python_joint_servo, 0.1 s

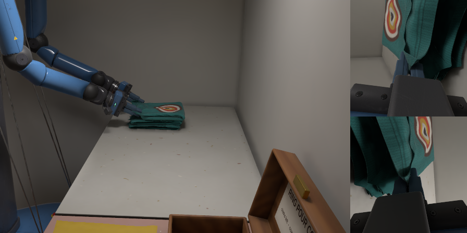R joints -42 3 62 -82 -27 9, 519 49 71, 88 20 -44, 44 2 90, 8. L joints 1 -12 78 70 -9 -159, 515 187 72, 88 -14 -45, -45 -2 -89, 8. Torso joints 833. Base. Camera 718 -1491 580, -2 95 -32, 100 3 2
right.servo_j([-0.736, 0.055, 1.078, -1.430, -0.463, 0.165])
right.gripper.move(0.008)
left.servo_j([0.010, -0.207, 1.363, 1.228, -0.160, -2.783])
left.gripper.move(0.008)
torso.move(0.833)
base.move(0.000, 0.000, 0.000)

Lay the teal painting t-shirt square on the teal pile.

right.servo_j([-0.737, 0.051, 1.090, -1.338, -0.458, 0.089])
right.gripper.move(0.005)
left.servo_j([0.010, -0.209, 1.365, 1.095, -0.171, -2.645])
left.gripper.move(0.005)
